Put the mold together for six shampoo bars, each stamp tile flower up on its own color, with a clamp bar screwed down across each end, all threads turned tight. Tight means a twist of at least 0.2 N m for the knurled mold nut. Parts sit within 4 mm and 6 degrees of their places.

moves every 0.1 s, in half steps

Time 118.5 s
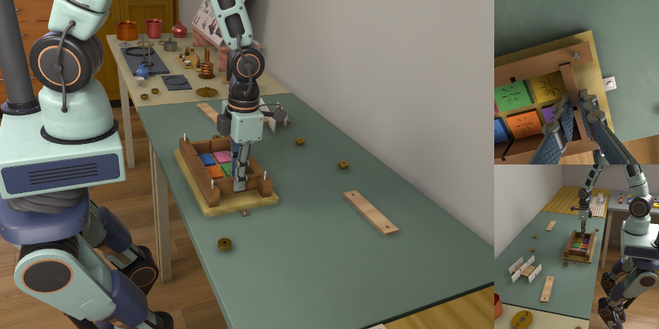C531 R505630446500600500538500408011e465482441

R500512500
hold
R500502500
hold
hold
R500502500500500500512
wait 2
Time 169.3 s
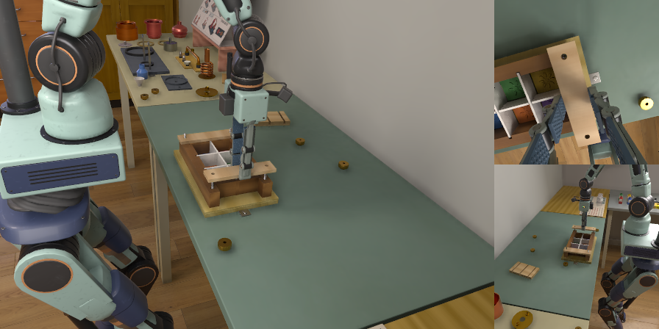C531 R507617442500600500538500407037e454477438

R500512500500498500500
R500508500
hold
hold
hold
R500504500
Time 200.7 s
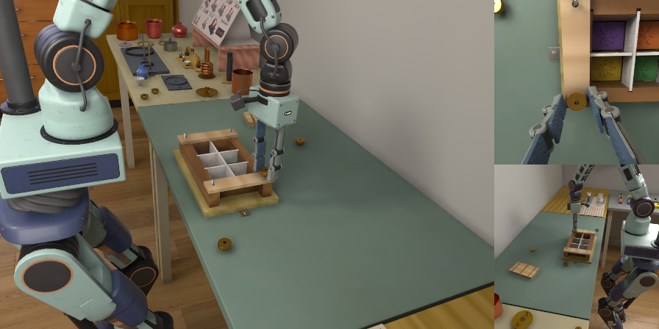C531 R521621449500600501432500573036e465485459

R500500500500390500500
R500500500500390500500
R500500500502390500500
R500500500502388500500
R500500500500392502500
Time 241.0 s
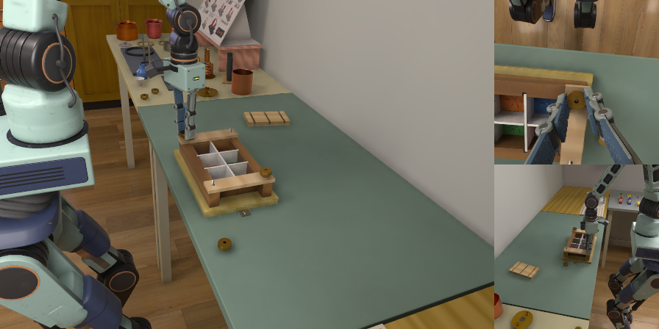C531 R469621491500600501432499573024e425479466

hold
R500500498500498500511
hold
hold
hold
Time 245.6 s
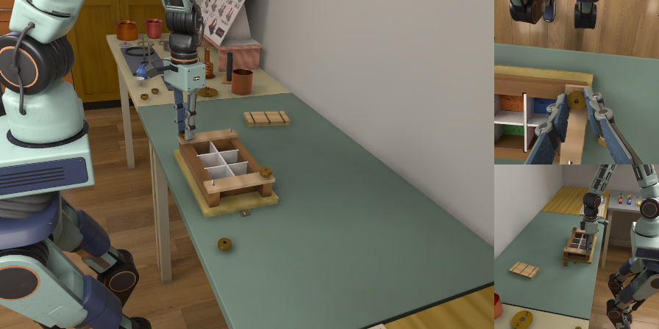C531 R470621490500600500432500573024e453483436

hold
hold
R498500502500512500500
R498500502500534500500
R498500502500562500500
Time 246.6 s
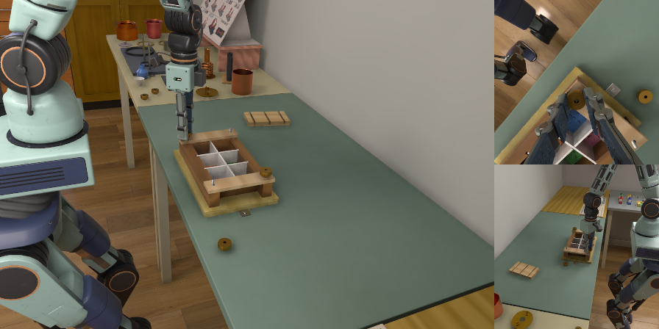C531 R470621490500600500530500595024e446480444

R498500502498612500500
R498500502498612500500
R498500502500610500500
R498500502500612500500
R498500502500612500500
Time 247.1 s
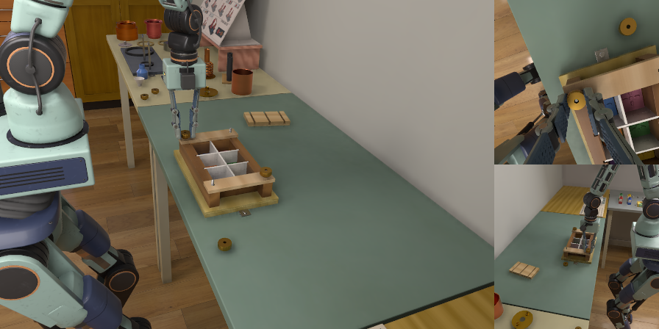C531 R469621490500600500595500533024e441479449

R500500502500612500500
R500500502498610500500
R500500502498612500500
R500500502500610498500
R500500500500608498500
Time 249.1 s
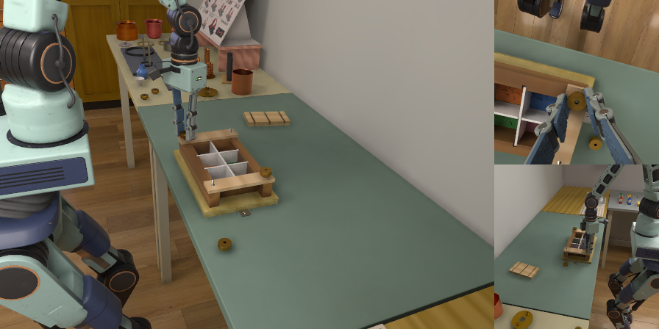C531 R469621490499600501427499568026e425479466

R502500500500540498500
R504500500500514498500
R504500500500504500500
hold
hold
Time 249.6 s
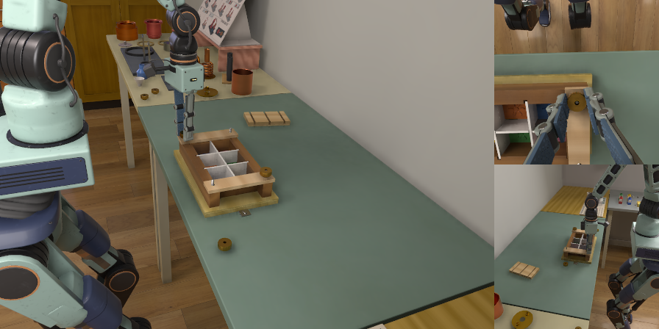C531 R469621490500600500441499581026e424480468

R504498500500500498511
hold
hold
R500500500500498500500
hold
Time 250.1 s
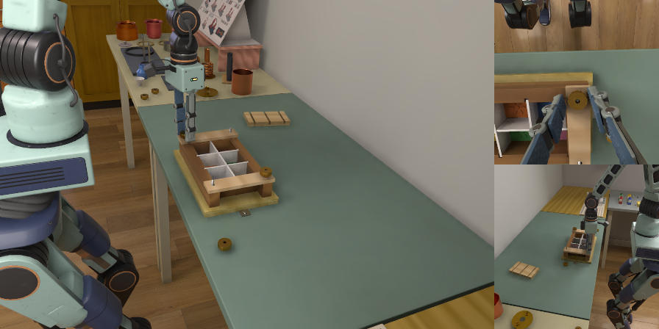C531 R469621490500600501441500581037e423480468

hold
R500486500500486500500
R500470496500470500500
R504462482500440500500
R512466463500412502506
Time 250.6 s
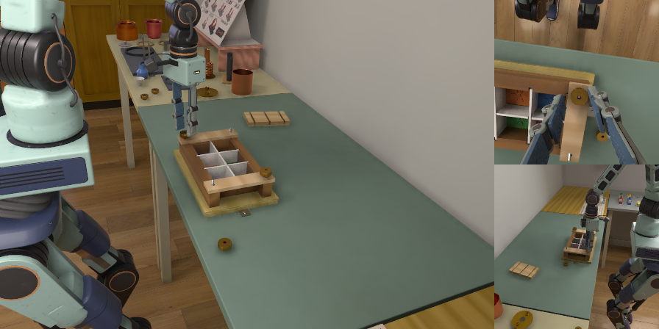C531 R470616489501600501423500564037e422477461

R524478430500400502500
R533494405500402500500
R537500392500404500500
R537500388498408500500
R537500388498410500500
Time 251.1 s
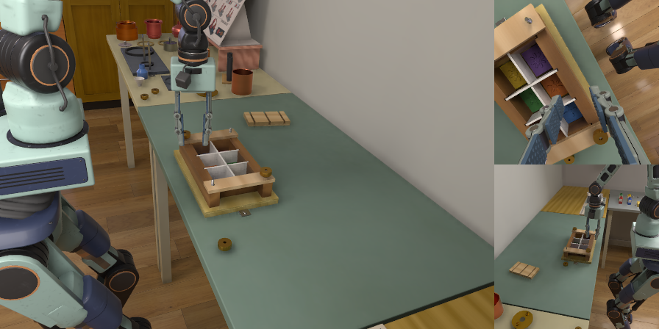C531 R479613464500600501402500478043e426475448

R539502388498410500500
R541502388498410500500
R539502390498412500500
R539504388498412500500
R540514386498412500500
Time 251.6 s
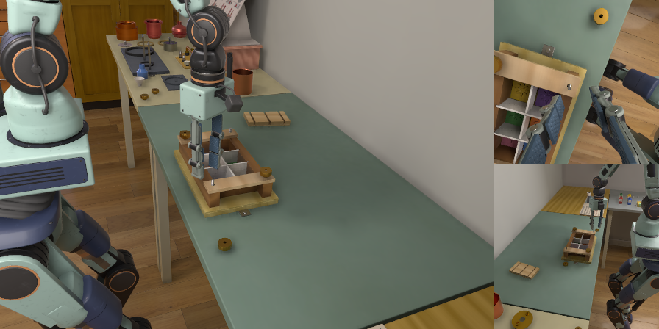C531 R489613433500600501451501413043e434476441

R537530392498414500500
R536542400498412500500e576530469
R533556407500402500500e580536455
R527560423500400500500
R516542452500414498500
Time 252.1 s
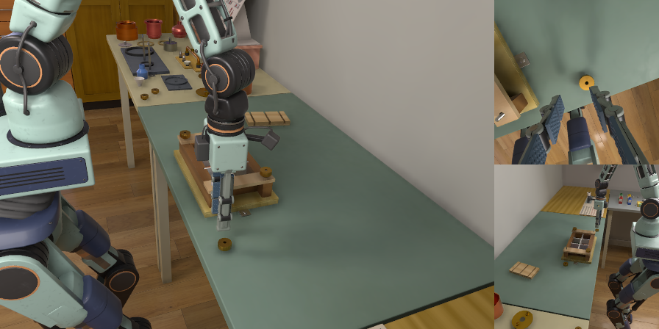C531 R499626406499600501534501406043e454484429

R508520481498438498500
R502506496498468498500
hold
R498500500500498500500
hold
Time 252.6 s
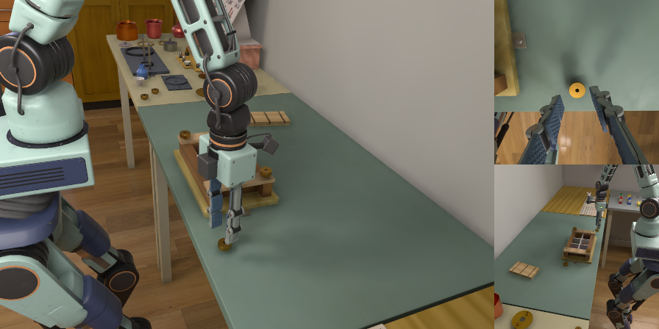C531 R500628404500600501560500420043e456486425

R500500500
hold
hold
R504506500
R506514501
R506528501
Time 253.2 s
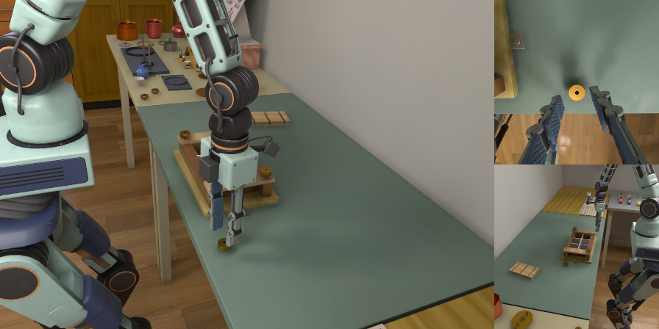C531 R500630404500600501560501420043e457486425

R504536500
R502532500
R500522500
R500512500
hold
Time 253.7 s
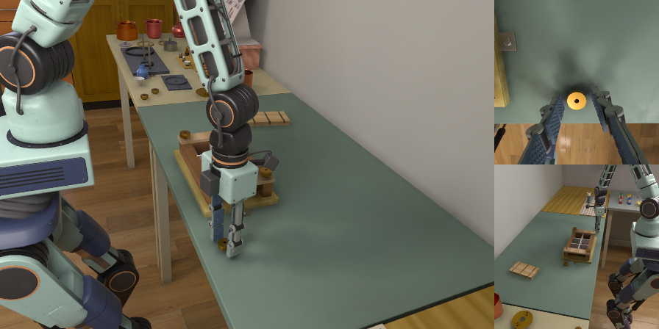C531 R501637404500600501560501420043e463490423

hold
R500498500500500500460
R500500500500500500460
R502500500500500500460
R500500500500500500465
hold
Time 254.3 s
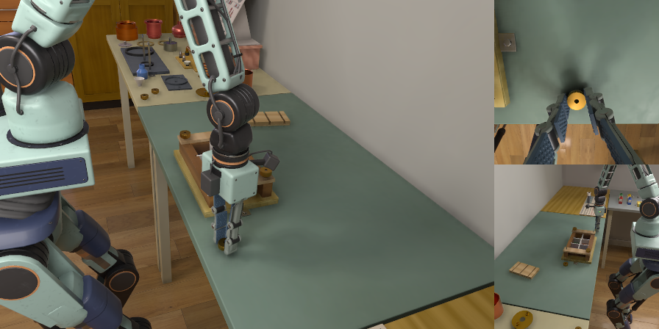C531 R501637404500600501560501420025e463491423

hold
hold
hold
R500486504500492500500
R499468510500480500500
R493440523500452500500
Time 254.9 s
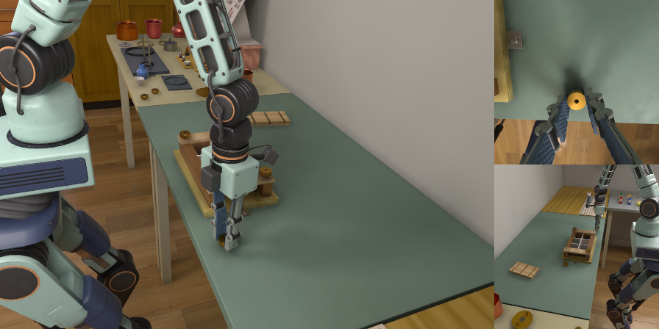C531 R501634405500600500566500425025e460488424

R490414537500426500500
R486404547500408500500
R486408551500398500500
R484440550500396502500
R484470550502394502500
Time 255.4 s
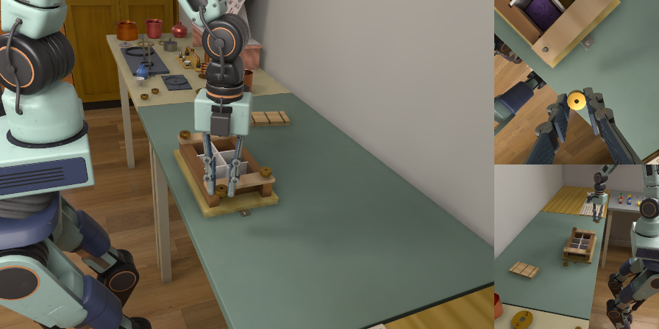C531 R497611417501600499600499501025e438477428

R486490551502394502500
R486498553502396502500
R485500555502394500500
R486500551502398500500
R487500543502410500500
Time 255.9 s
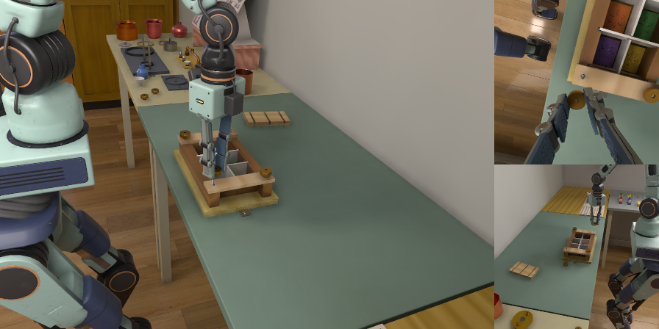C531 R493610431500600500553500585025e434475430

R490500533502428500500
R493500521500454500500
R499500510500482500500
hold
R500500500
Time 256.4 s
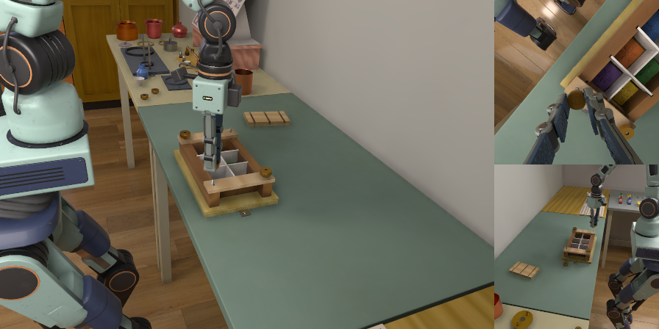C531 R491610436500600500519500598025e433475430

hold
hold
R502504500
R502510500
R502520500500498500500
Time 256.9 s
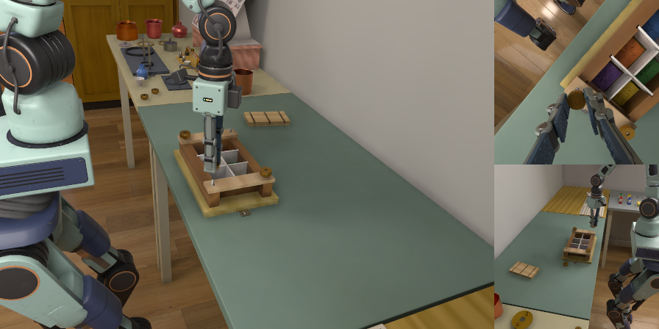C531 R492611436500600500520500598025e434476430

R500528500500494498500
R500528498500476498500
R500520498500458500500
R500512500500452500500e516508470
R500506502500454500500e511508445
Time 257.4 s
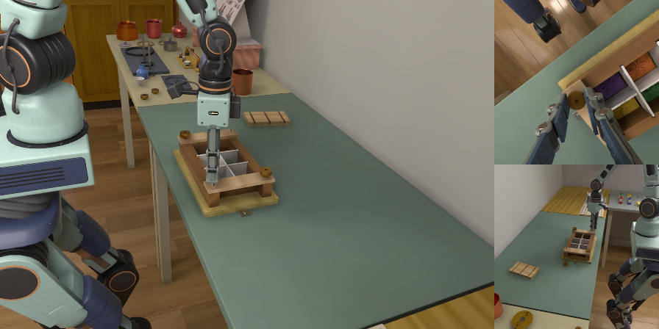C531 R492617436500600500498500600025e439477426

R500504500502458500500e508512434
R500502500502468500500e504512446
R500502500502480500500e502510464
hold
R500500500500498500500
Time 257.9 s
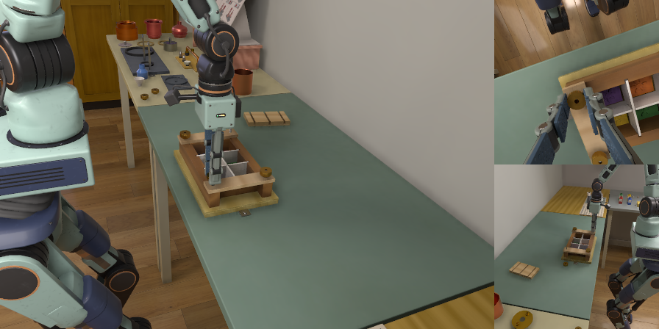C531 R492618436500600501468499595025e441480415

hold
hold
R500502500
Re503504488
R500506500
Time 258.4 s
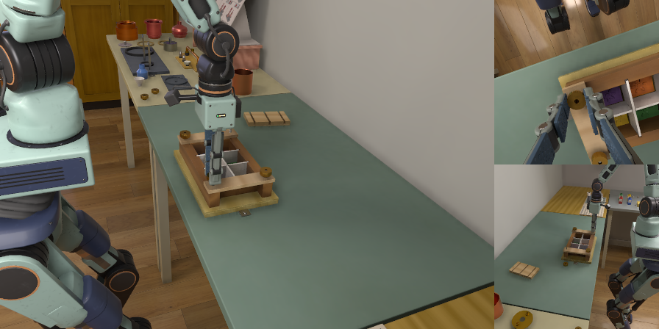C531 R492618436500600500468500595025e441480414

R500510500
hold
R500504500500502500500
R500502502500520500500
R500502500500548500500
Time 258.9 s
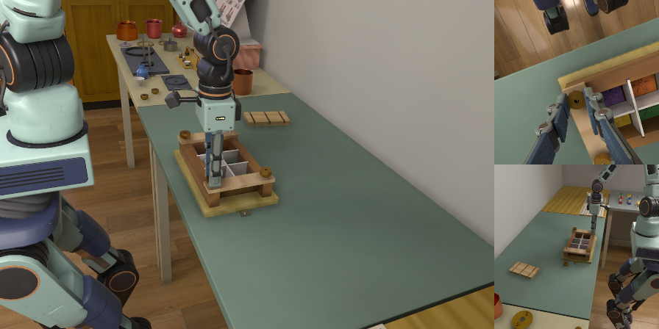C531 R492620436500600500471500596025e442481414

R500502500500578500500
R500502500500598500500
R500502502500608500500
R500502502500610500500
R500502500500612500500
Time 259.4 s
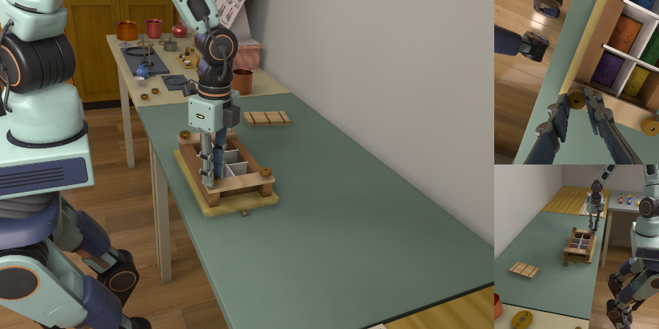C531 R492620436501600500558499581024e442479421

R500502500498612500500
R500502500498610500500
R500502500500612500500
R500502500500610500500
R500502500500610500500
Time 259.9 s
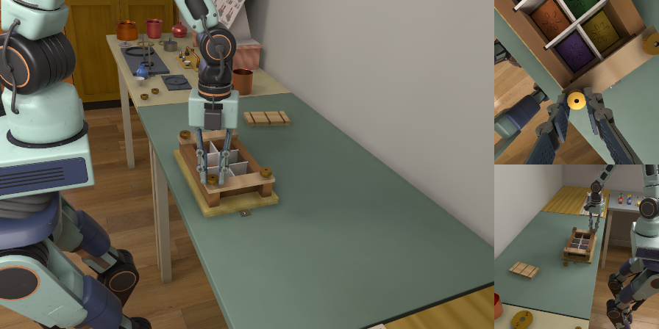C531 R492620436501600500600499490024e441478427

R500502500500610500500
R500502500500610500500
R500502500500612500500
R500502500500612500500
R500502500500612500500
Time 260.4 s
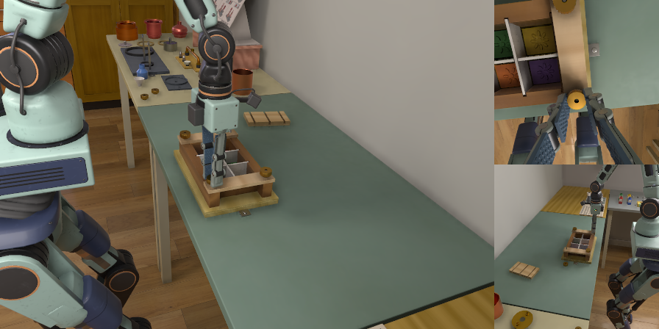C531 R492620436500600500542500409024e441478432

R500502498500612500500
R500504498498610500500
R500504498498608500500
R500502498500608500500
R500502498500608500500
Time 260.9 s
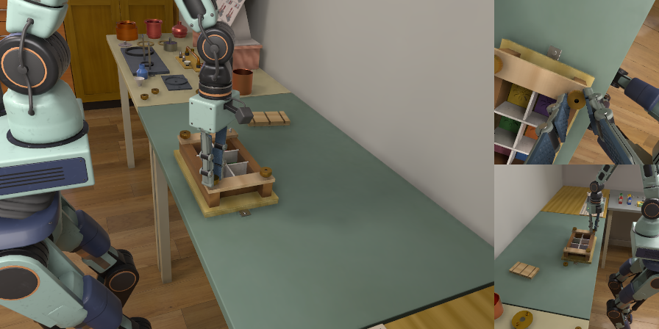C531 R492620436500600500452500412024e441478437

R500504498498610500500
R500504498498612500500
R500502498500610500500
R500502498500610500500
R500502498498610500500
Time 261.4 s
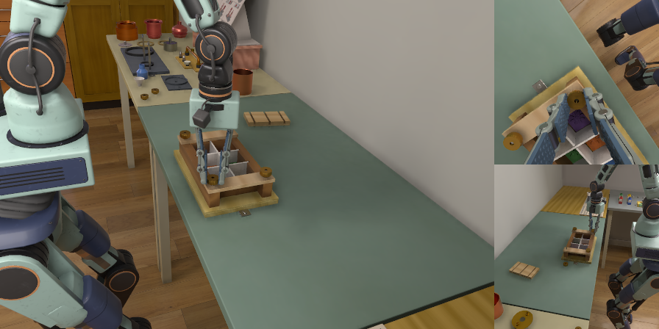C531 R492620436500600501400500497024e441479443

R500502498498610500500e502502516
R498502498498612500500
R498502498498610500500
R498502498498610500500
R498502498498606500500
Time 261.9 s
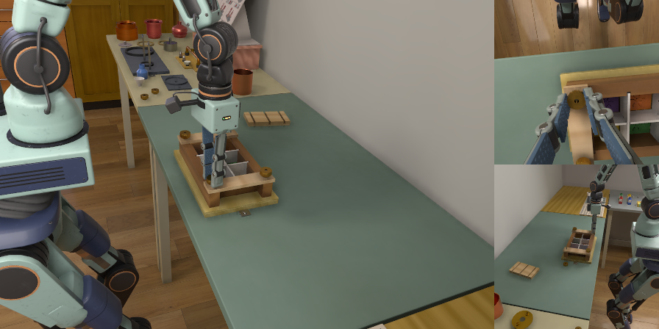C531 R492620436500600501456499590024e441479448

R498502498498580500500
R498502498498552500500
R498502498498524500500
hold
hold
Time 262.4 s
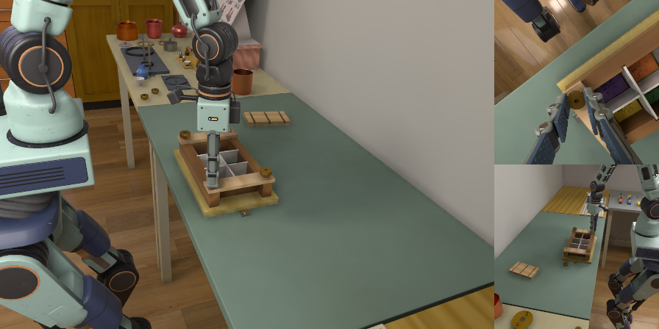C531 R492620437501600501497499600024e441480451

R498502498498500500511
hold
R500502498
R502502500500498500500
R502500500500494500500
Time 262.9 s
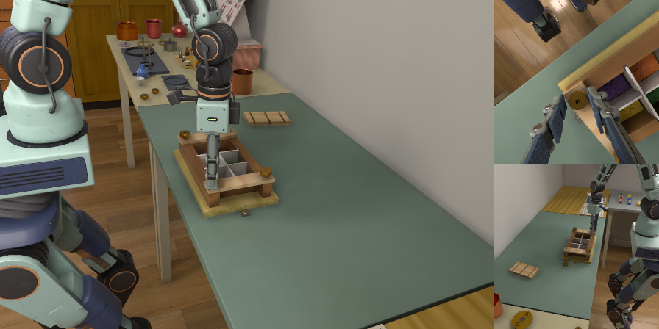C531 R492620436501600500498500600035e441480452

R500500500500476500500
R500500500500452502500
R500500500500424502500
R500500500502402500500
R500500500502392500500
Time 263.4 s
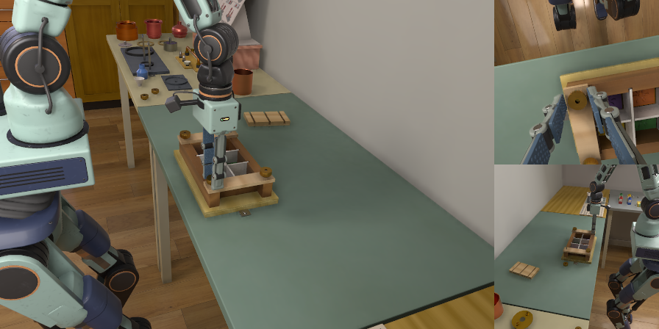C531 R492620436500600500454500589035e442479448

R500500500500390500500
R500500502500390500500
R500500500502392500500
R500500500502390502500
R500500500500390500500
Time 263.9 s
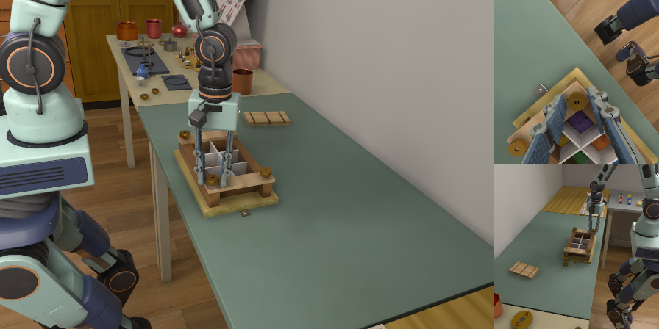C531 R492620436500600501400500496035e442479442

R500500502500390500500
R500498500500390500500
R502498500500392502500
R500500500502392502500
R500500500502388500500
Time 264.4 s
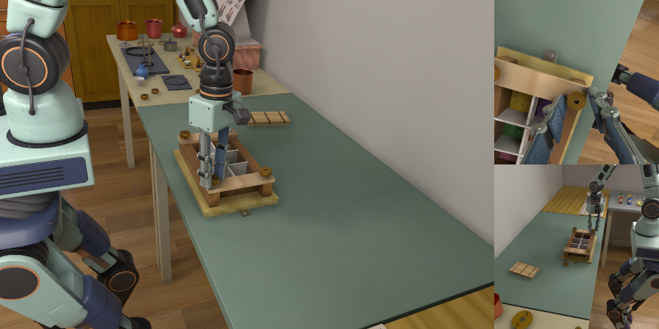C531 R492620436499600500452499412035e442478437

R500500500500390500500
R500500502500390500500
R500500502502390500500
R500500500502392500500
R500500500500390500500
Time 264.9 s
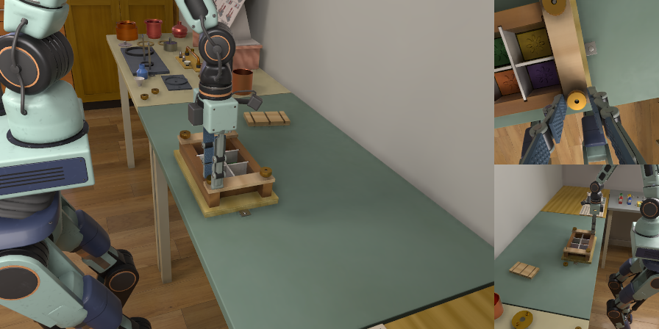C531 R492620436500600500552500415035e442478432

R500500500500390500500
R500500500500390500500
R500500500500390500500
R500500500500390500500
R500500500500392500500
